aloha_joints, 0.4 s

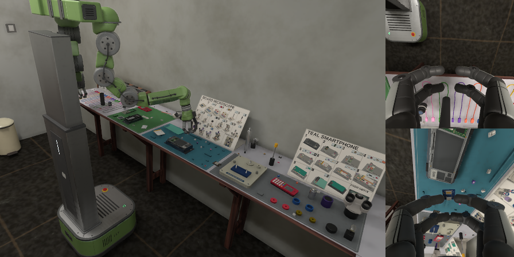R joints 36 -12 44 68 137 104 94, 419 -501 120, 8 -29 -95, 96 28 0, 16, tips 18 -17 132, 18 15 132, -18 7 130, -18 -7 130. L joints 63 -15 41 75 136 126 -17, 247 526 100, 0 0 -100, -1 100 0, 18, tips 19 17 131, 18 -17 131, -18 -17 131, -18 17 131. Torso joints 845. Base. Camera -627 -1304 807, 71 54 -45, 63 -77 7
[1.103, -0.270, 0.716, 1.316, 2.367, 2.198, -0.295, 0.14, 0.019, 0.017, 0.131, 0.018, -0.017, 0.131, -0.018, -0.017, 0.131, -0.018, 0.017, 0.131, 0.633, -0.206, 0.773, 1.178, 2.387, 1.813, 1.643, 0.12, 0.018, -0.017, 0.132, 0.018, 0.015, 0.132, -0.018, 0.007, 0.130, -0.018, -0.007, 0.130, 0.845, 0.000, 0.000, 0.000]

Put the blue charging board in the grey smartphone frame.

[1.101, -0.274, 0.718, 1.319, 2.366, 2.199, -0.294, 0.14, 0.019, 0.018, 0.131, 0.018, -0.017, 0.130, -0.018, -0.017, 0.130, -0.018, 0.017, 0.130, 0.635, -0.203, 0.772, 1.175, 2.389, 1.812, 1.642, 0.01, 0.018, -0.013, 0.129, 0.018, 0.009, 0.129, -0.018, 0.007, 0.129, -0.018, -0.007, 0.129, 0.845, 0.002, 0.027, 0.000]
